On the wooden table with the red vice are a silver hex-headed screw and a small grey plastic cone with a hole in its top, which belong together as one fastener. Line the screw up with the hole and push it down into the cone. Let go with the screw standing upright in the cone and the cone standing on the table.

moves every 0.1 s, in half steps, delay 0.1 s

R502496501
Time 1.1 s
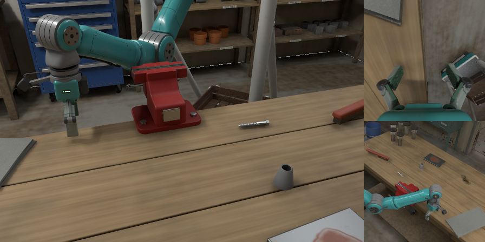C532 R431608420497600495473504596096

R506486502499500502500
R513472503495498503500
R523452503486500512500
R533436501474502523500
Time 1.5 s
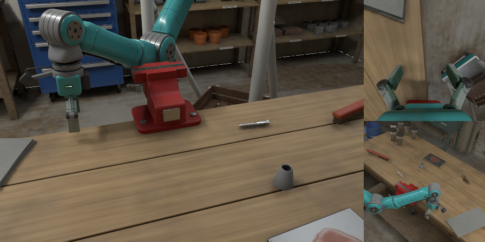C532 R433602420493599490473508596096

R544420499461504533500
R556406501450508540500
R567400500446512542500
R577400497448514540500
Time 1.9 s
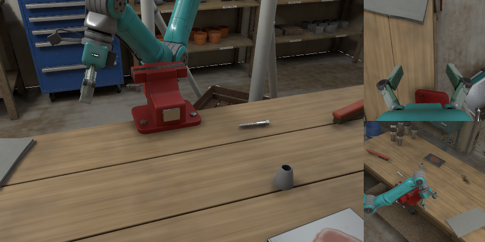C532 R445583419465584459473533591096

R587406493453514534500
R596416492459514529500
R606432492470516522500
R616450490480516515500
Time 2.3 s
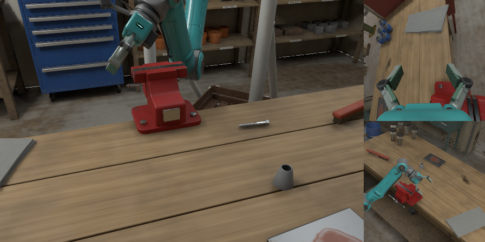C532 R466566418444560443473552581096

R621472492494514511500
R625492495507512508500
R625510497515510507500
R621522499519506508500
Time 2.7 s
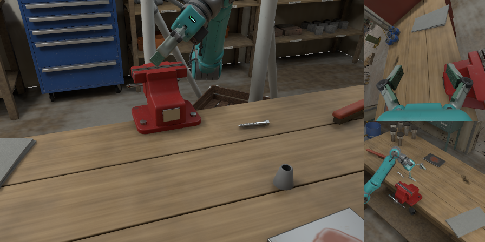C532 R493564416435557450477549584096

R618534502524504509500
R616542505528502510500
R613548509528498512500
R610554513527496514500
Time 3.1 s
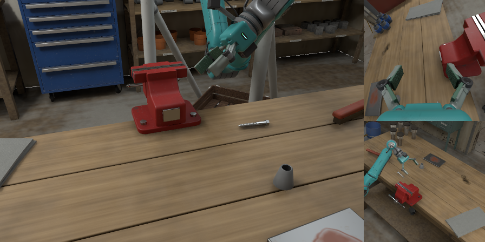C532 R518573416429559462475529592096

R609558518526496516500
R607560519525494517500
R599558520520492516500
R588554521517490514500
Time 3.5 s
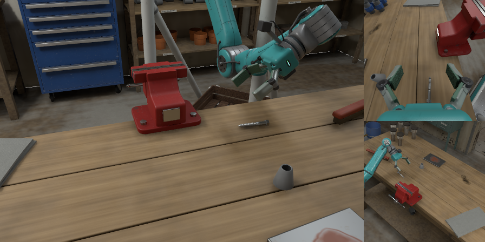C532 R542586420423556469469508595096

R573546520513490510500
R559538519507492508500
R542528515503494502500
R527518511500494500500
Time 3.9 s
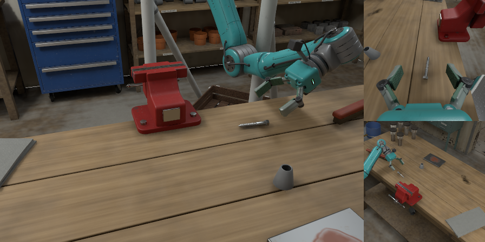C532 R555595423421553468463500593096

R514510508
hold
R499498502501500498500
R499496502
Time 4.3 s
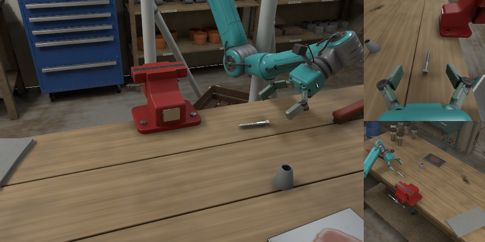C532 R557597424422553467461500592096

hold
hold
hold
R498494503
hold
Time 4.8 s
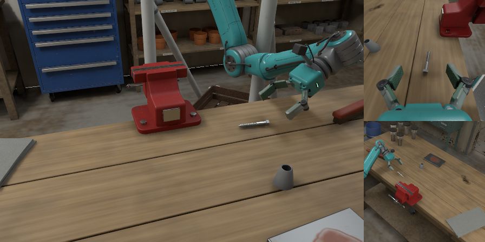C532 R557597424422553467461500592096

R499496504
hold
hold
R496504502500500500460
R493512502500498500460
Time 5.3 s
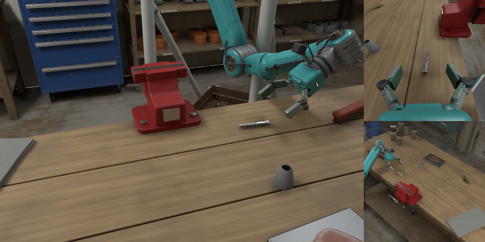C532 R557597424422553467461500592096

R492522501499498502460
R494526501499498502460
R496524502500500500460
R498520503500500500471
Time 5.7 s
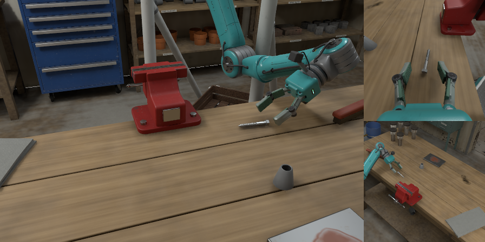C532 R556603424422553466460500592056

R499514502
R500508503
hold
hold
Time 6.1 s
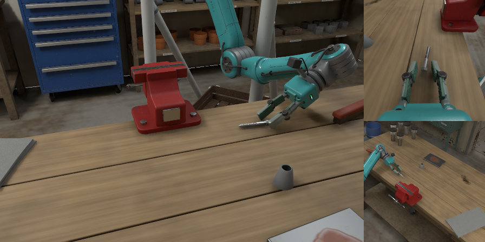C532 R556605424422553466460500592034

hold
hold
hold
R499498502498500499478
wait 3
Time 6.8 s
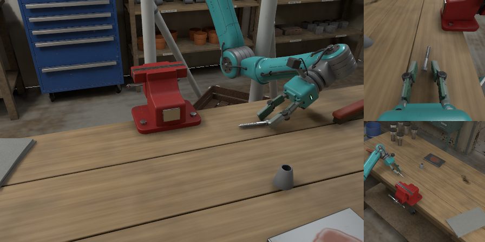C532 R556606424422553466460500592023

hold
hold
R500492503
R500484503500500500496
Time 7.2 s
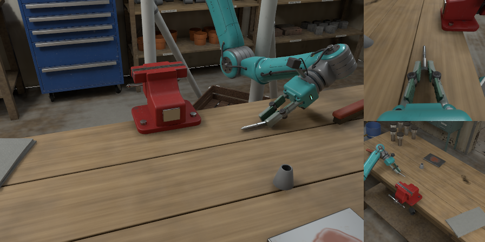C532 R556605424422553466460500592016

R499472502
R498462499
R498458496
R498460493
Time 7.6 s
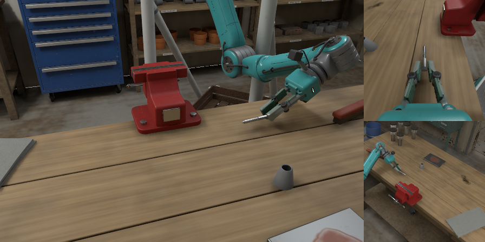C532 R556599423422553466460500592016

R498466493
R497476495
R497486498
R500492500
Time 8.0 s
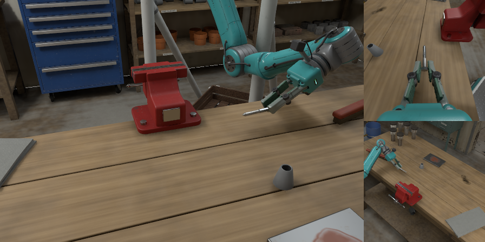C532 R555594422422553466460500592016

hold
hold
hold
R498484493498502499500
R495468481494504495500
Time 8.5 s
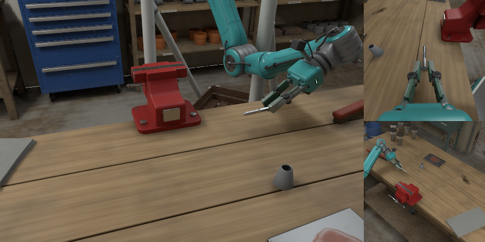C532 R555593421422553466460500592016

R495456468485506483500
R494450457474512472500
R491444444464520459500
R490444433456524447500
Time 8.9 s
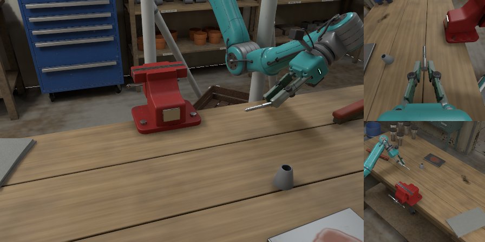C532 R554584413428560464469520593016

R491452431455528438500
R491460434457532435500
R490468438461536433500
R492476443467536433500
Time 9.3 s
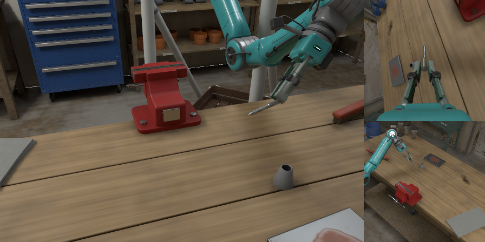C532 R552575397450575456508555583016

R494484447471538431500
R494488449475540429500
R495494452481542428500
R495500458488542429500
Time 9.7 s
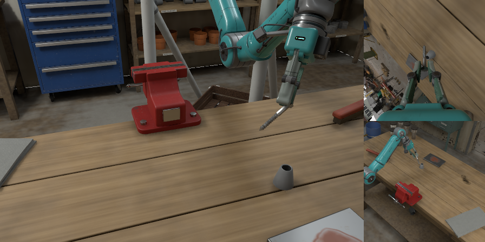C532 R551572385478584450560552561016

R496506463492540433500
R498508468496536441500
R498514473500528452500
R497514478501522460500
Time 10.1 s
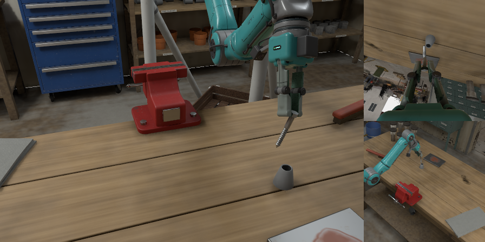C532 R550573377503586449592518536016

R498512483501516473500
R497510488501508486500
hold
hold
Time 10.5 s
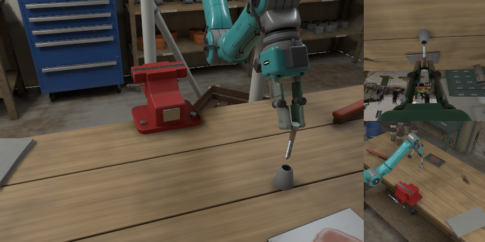C532 R550577373513585449596501527016

hold
hold
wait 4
R502504501
R502508501
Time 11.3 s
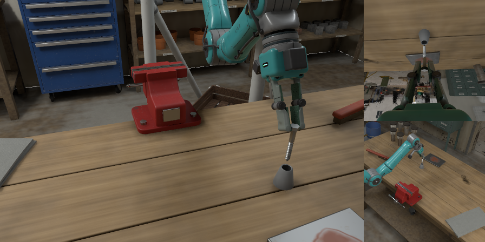C532 R550577373513585449596501527016

R500508503
R500504503
R500504503
R500506503
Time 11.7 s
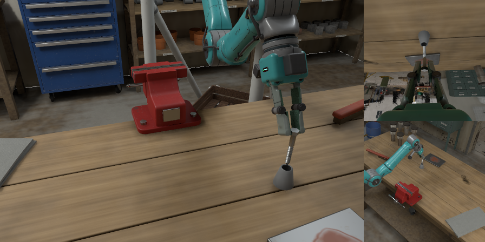C532 R550579372513585449596501527016

R500508503
R499506502
R498502503
hold
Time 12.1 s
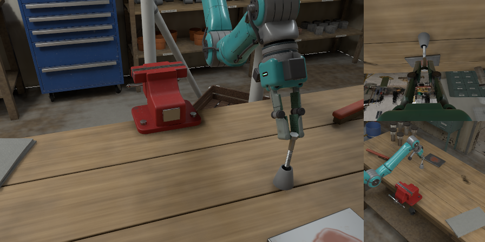C532 R550581372513585449596501527016

R500496503
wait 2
R499500502
R499508502
R500514503
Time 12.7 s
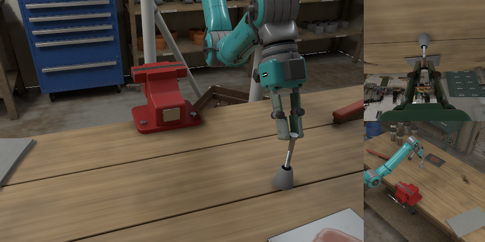C532 R550582372513585449596501527016

R500516503
R499516504500502500500
R499518504
R500516503
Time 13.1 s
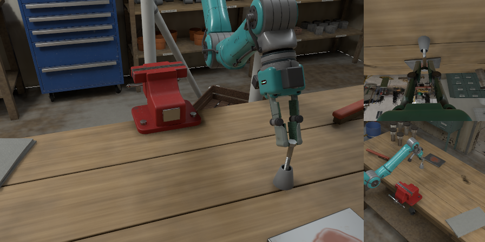C532 R550586373513585449596501526016

R499512502
R499508502
R499506502
hold
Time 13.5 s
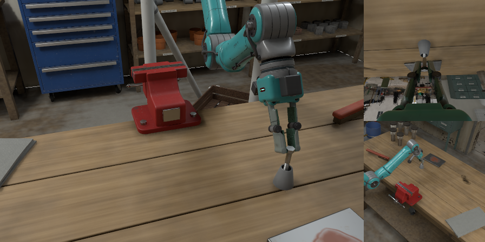C532 R550589372513585449596501526016

hold
R500500503
R500498503500500500516
hold
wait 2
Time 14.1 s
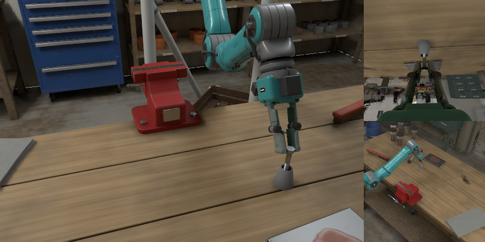C532 R550589372513585449596501526027

hold
hold
R499494504
R498486509
